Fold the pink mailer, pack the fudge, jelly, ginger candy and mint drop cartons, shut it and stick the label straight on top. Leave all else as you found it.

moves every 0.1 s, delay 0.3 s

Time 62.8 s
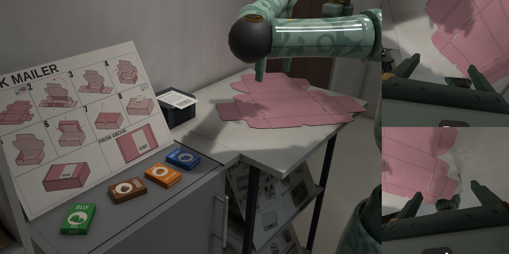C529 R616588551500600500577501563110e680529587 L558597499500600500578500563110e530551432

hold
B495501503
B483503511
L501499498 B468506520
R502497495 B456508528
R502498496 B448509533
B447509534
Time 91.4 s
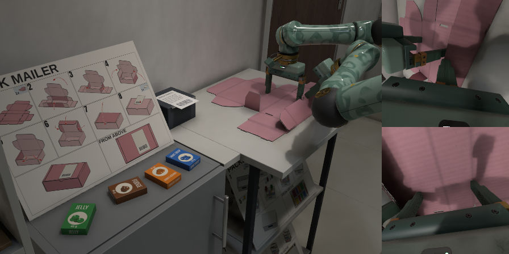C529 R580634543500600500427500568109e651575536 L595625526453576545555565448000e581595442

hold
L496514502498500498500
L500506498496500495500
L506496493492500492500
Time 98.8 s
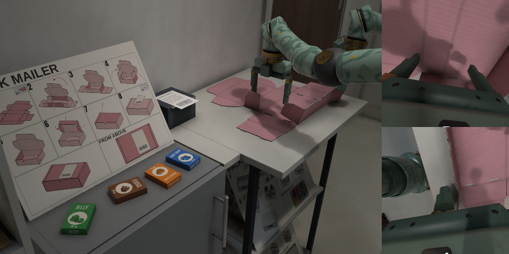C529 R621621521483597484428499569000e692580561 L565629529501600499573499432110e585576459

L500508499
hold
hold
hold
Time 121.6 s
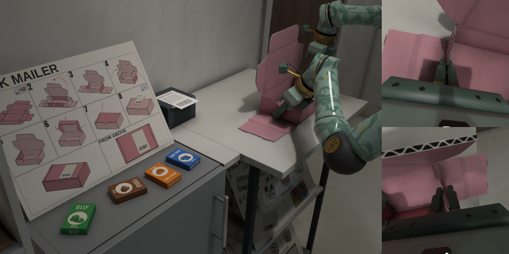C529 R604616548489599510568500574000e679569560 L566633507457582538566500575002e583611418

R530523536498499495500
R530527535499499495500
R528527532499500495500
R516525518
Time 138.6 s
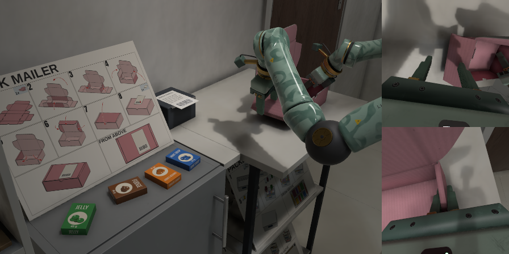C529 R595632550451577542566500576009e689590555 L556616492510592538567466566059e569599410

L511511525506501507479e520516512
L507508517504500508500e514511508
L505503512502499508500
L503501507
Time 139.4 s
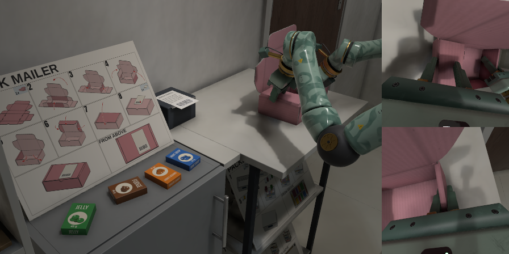C529 R595632550452577542566500575009e689590555 L566617510494586551572469562039e580608421

hold
L497506502497496509497
L494510503494492518500
L494510503493491520493
L493510502494491519488
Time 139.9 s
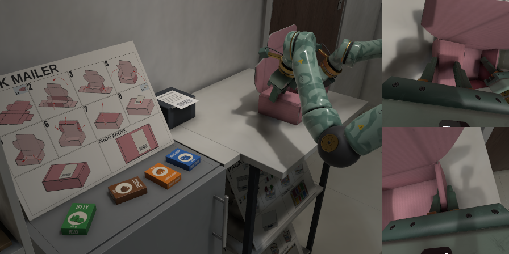C529 R595632550452577542566500575009e689590555 L566618510492586551572469562038e580608420

L493512502497492516500
L493516502500494512494
L494517502503497509500
L494517501504499506492
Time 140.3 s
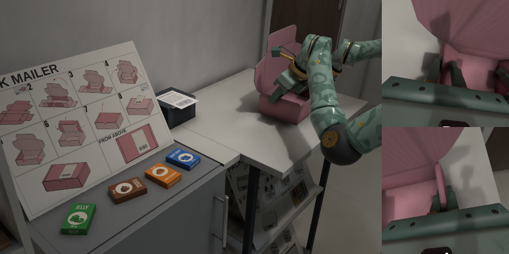C529 R595632550452577542566500575009e689590555 L564621510463583541568495573024e583609424

L494517500503500504500
L496518501502501503493
L497515501
L498515502500500499500
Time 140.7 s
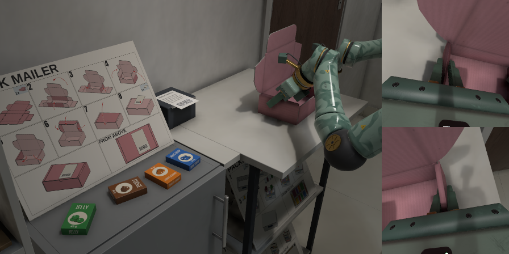C529 R595632550452577542566500575009e689590555 L562625511451576543565500576013e584611421

hold
L499513502499500498497
hold
hold
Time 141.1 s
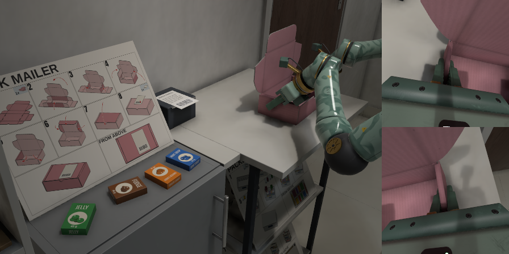C529 R595632550452577542566500575009e689590555 L561627510448573545566500575009e584611418

L498516501
L498521500
L498524500
L498526500
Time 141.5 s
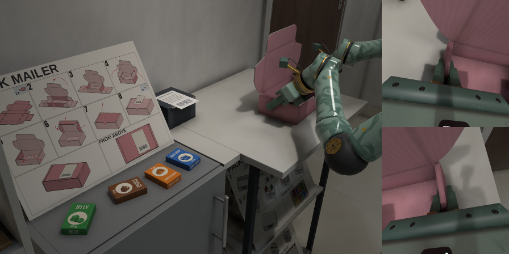C529 R595632550452577542566500575009e689590555 L561627510448573545566500575008e584611418

L498526500
L498523500497500497504
hold
hold
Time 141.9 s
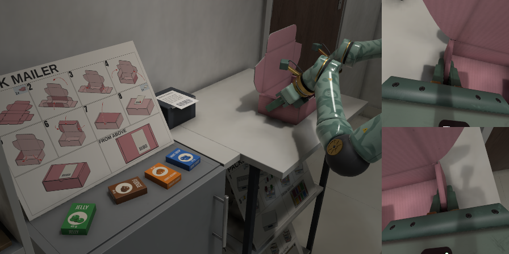C529 R595632550452577542566500575009e688590555 L561629511447572545566500576009e584612417

hold
hold
hold
L498520500498500498510
hold
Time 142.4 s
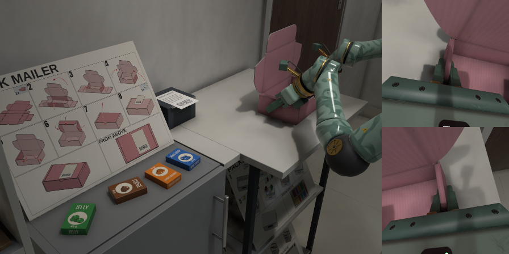C529 R595632550452577542566500575009e689590555 L561629511448573545566500575009e584612417

hold
hold
hold
L496513501502500502491
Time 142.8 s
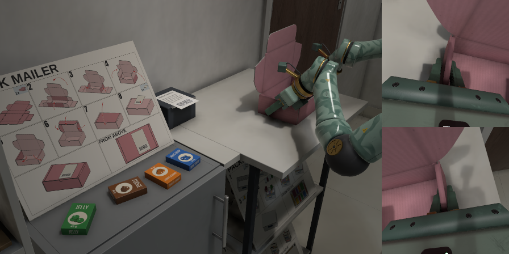C529 R595632550452577542566500575009e689590555 L562631510450575543566500575019e584612418

hold
hold
hold
hold
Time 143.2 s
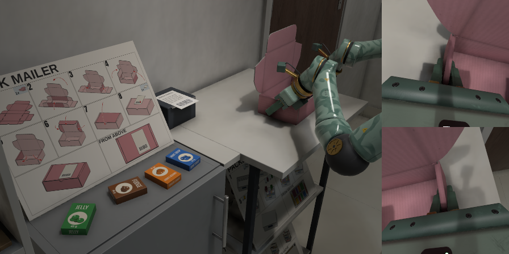C529 R595632550452577542566500575009e689590555 L562631510451576543566500575010e584612418

R498502501503500503513 L496506501502500503512
R498498501503500504517 L496499501502500503516
R499491501 L496491501
R501484499502499502500 L499483500502500502500e496496500
R510471490499499498500 L510472491499500498500
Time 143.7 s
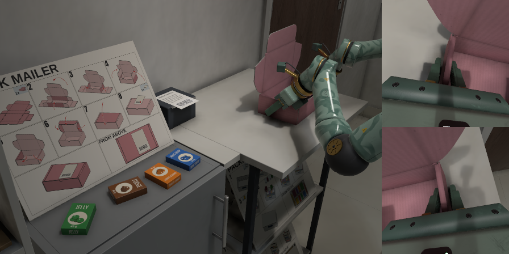C529 R595631550452577543566500575026e688590555 L562631510451576542566500575026e584612418

R520462483496500495500 L519464481496500494514
R523458491495498493500 L510460476493497491500
R522459505494496491500e508470516 L494461474490494488504e516498532
R523465517495488491500 L476474470492488489500e510497523
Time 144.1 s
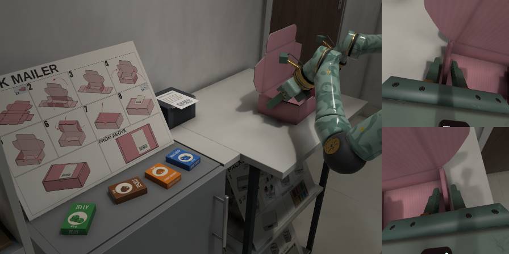C529 R596625549451576543566500575026e689588556 L562624509451576543566500576026e584611419

R525472523497478492500 L461490463496481493503e504500506
R525479525499472494500 L455501457498477496500e485497483
R524483526500470495500 L453505455499476497504e468489467
R523486525500470495500 L453506455499476497500e458480457
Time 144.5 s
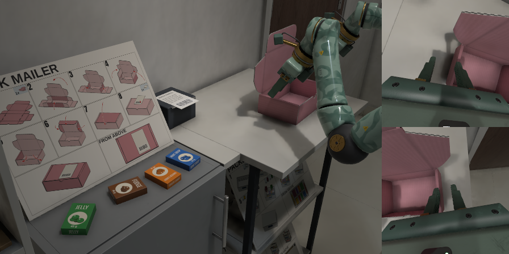C529 R607606551456585531556499583026e694578562 L559609496460587529556498583047e590612428

R523487525500471496503 L454506456499477496503e457472454
R524487525500471496500 L454504456500477496500e461467454
R524487526500470496500 L454504456500477496503e467464456
R524487526500470496500 L455504456500477496500e478472467
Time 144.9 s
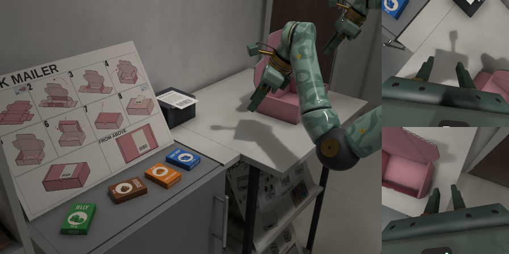C529 R616600560453588513520496598026e711572566 L541611480457589515528497596051e578607417

R524487526500471496500 L455504457500477497503
R526487527501470495500 L455505457500477497500
R526487526501470495500 L456504457500477497504
R525487526501471496500 L457504457500477497500
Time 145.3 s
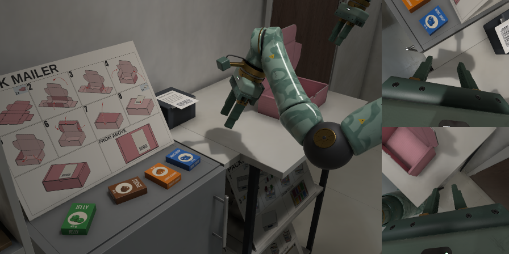C529 R626594571457590493477497597029e719567567 L522613461460592500494498600057e565594399

R525487526500471496500 L457504458499477497500
R518492518500480497500 L471503472499485498500
R507497507501492498500 L489501489500494500500
hold
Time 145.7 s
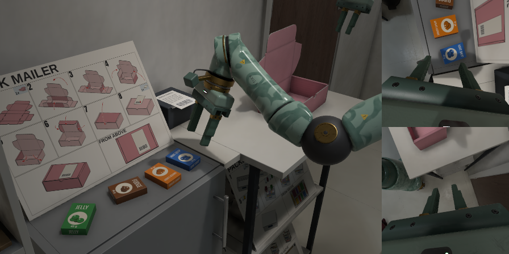C529 R638587584470592475434498575029e717563568 L500615440468594485456499590064e562589395

hold
hold
hold
hold
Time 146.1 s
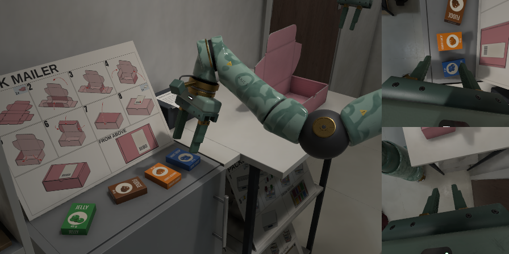C529 R641586587475593472425500566029e715560569 L495616435471594482448500585064e560586396

R501500499
hold
R501500499
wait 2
B501503500
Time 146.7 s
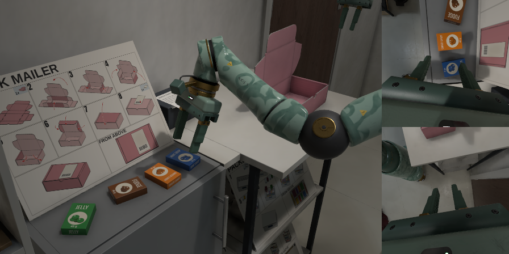C529 R642586587475593472425500566029e715560569 L495616436471594482448500585064e560586396

B504512500
B509527500
B513540500
B515548500
B516549500
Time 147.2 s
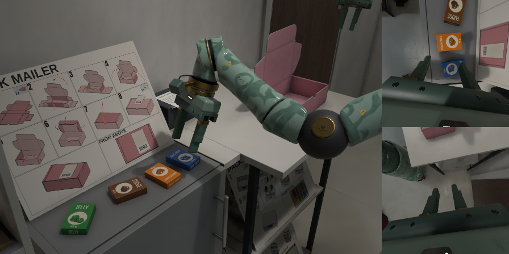C529 R640586586475593472425500566029e713560567 L494615435470594482448500585064e558586395

B515543500
B511532500
B506518500
hold
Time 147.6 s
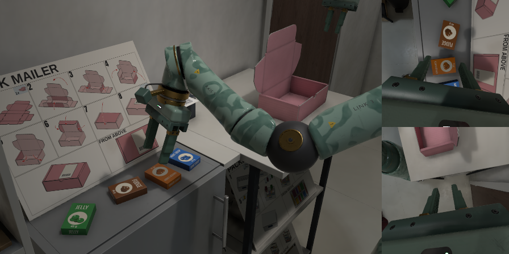C529 R625586577475593472425500566029e696560557 L478616425471594482448500585064e541586385

hold
hold
hold
hold
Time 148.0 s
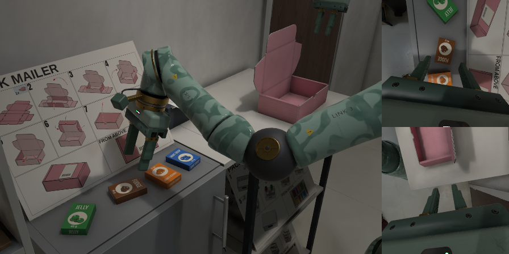C529 R614586571475593472425500566029e688560553 L468616420471594482448500585064e533586381

hold
L496510497
L491523493
L488529490500501500500
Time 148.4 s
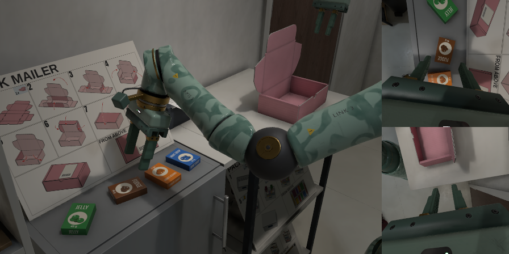C529 R614586571475593472425500566029e688560553 L468616420471594482448500585064e533586381

L489527491
L493524494
L496522497
L498515498
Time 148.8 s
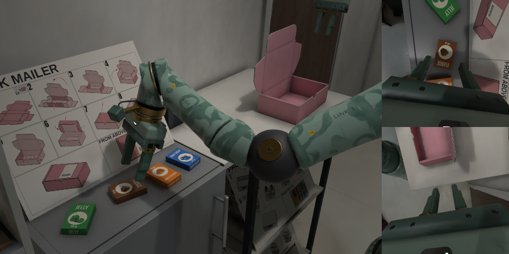C529 R614586571475593472425500566029e688560553 L465624418471594482448500586064e534587380

L499508499
hold
hold
hold
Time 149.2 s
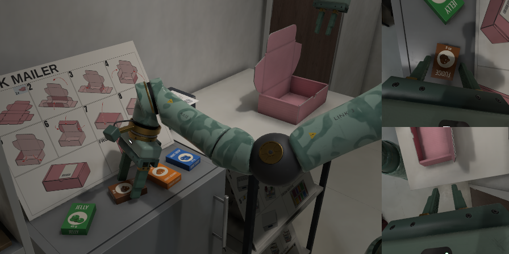C529 R615586571475593472425500566029e688560553 L463633416471594482448500586064e535589380

L501500499500500500478
hold
L500499500
hold
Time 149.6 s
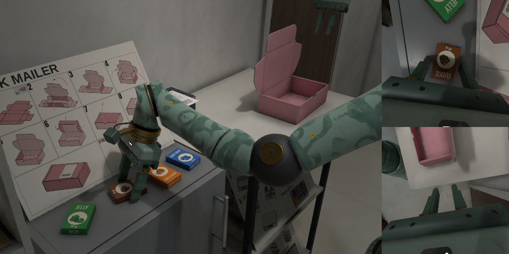C529 R615586571475593472425500566029e688560553 L463634416471594482449500586064e535589380

hold
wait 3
L500499499
hold
hold
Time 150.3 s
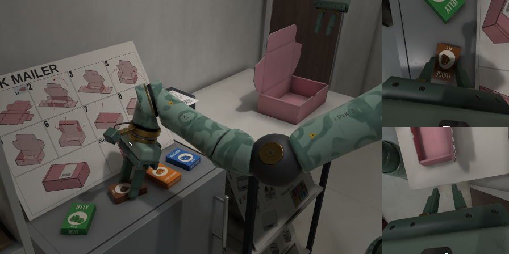C529 R615586571475593472425500566029e688560553 L463634416471594482449500586043e535589380

L501500499
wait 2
L501484500
L503461502500501500500
L515455511500505500500
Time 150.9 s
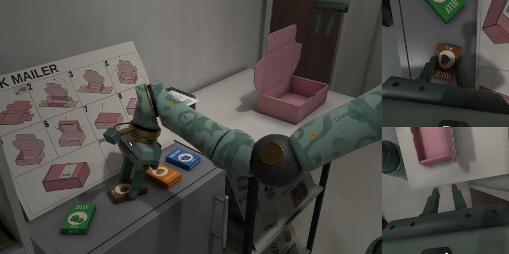C529 R615586571475593472425500566029e688560553 L463634416471594482449500586043e535589380

L531465523500510500500
L542480532500514500500e504507497
L546489535499516499500
L548494536499517499500
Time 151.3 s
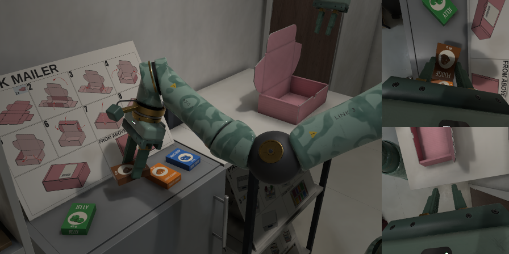C529 R615586571475593472425500566029e688560553 L467620419469594484453500588043e534587379

L548494537500517499500e499498501
L549495538500517499500e493487500
L549495537500516499500e491485504
L550495536500517499500e492486510
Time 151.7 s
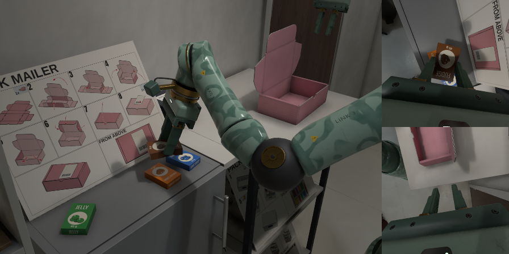C529 R615586571475593472425500566029e688560553 L486615434466594491475500597043e536590379

L550494537500517499500e492485515
L550494537500517499500e493487521
L551494537500517498500e495488526
L550494537500517499500e497488530
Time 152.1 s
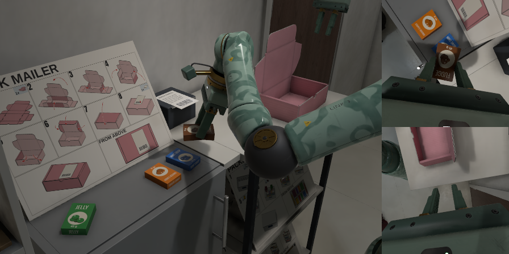C529 R615586571475593472425500566029e688560553 L506613450465594499499500600043e533585381

L550493537501517499500e500492534
L550494537501517499500e502491537
L549494538500516499500e504489540
L547495539500514500500e510493543
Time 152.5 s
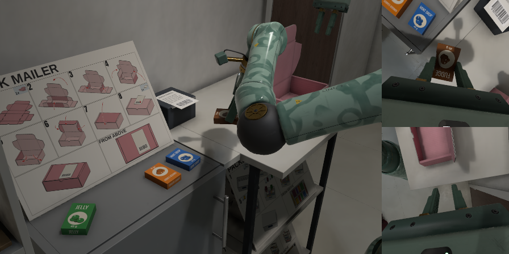C529 R615586571475593472425500566029e688560553 L527611465466594508524501597043e531580391

L545498541500512499500e516499546
L543499543500509499500e521501547
L541500544501507500500e525502547
L541500545501507500500e530503546
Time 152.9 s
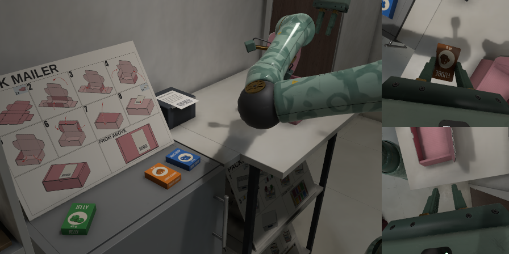C529 R615586571475593472425500566029e688560553 L548609482469594515544501590043e533576408

L541500546501507500500e534503544
L541500546501506500500e538503542
L541500545501506500500e541502538
L541500545501507500500e545500536
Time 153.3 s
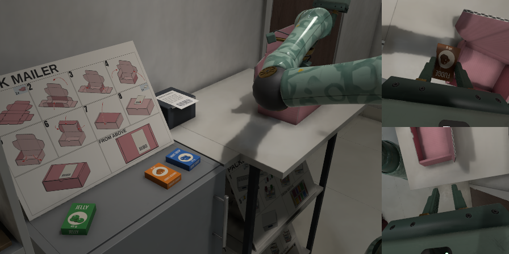C529 R615586571475593472425500566029e688560553 L563609498471594517553501585043e543577428

L540500546502507500500
L536510540502506500500
L530524534501505500500
L520540522501503500500
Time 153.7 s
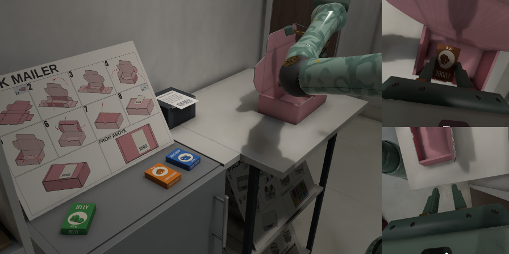C529 R615586571475593472425500566029e688560553 L582610520473594520561501579043e561577446

L508552509
L501546501502501500500
L499528499
L500511499
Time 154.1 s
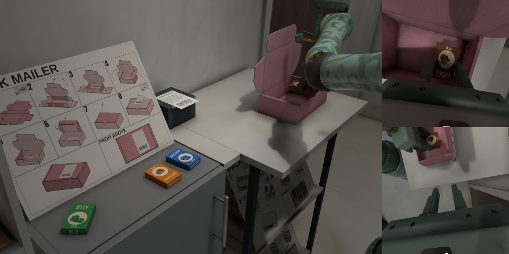C529 R615586571475593472425500566029e688560553 L593622532474594521566501576043e578577454

L500504500
hold
hold
L500500500500500500500
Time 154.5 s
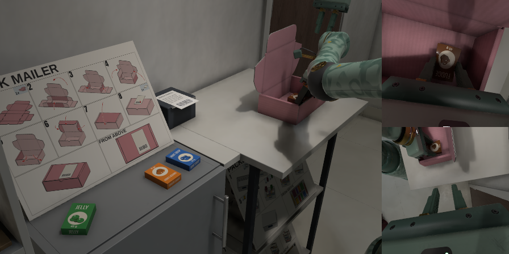C529 R615586571475593472425500566029e688560553 L593632532474594522566500575043e580583453

hold
hold
hold
hold
L500500500
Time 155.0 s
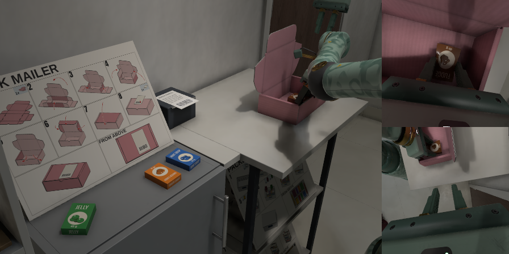C529 R615586571475593472425500566029e688560553 L593632533474594523566501575043e581583453

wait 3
L500500499500500500519
hold
L500500500
hold
L500492499
